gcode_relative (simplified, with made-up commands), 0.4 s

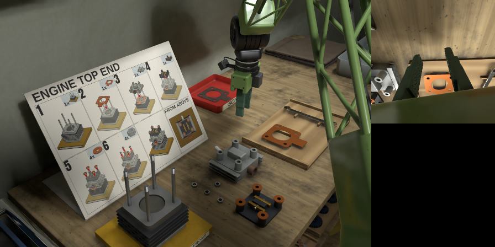R 842 -247 59, 0 0 -100, 61 -79 0, 42. Base. Camera 55 287 614, 77 -34 -54, -41 -91 -1

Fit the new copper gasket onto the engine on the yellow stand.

G91 G1 X-0.1 Y0.1 Z0.4
M100 (base) 0.1 0.0 -9.8
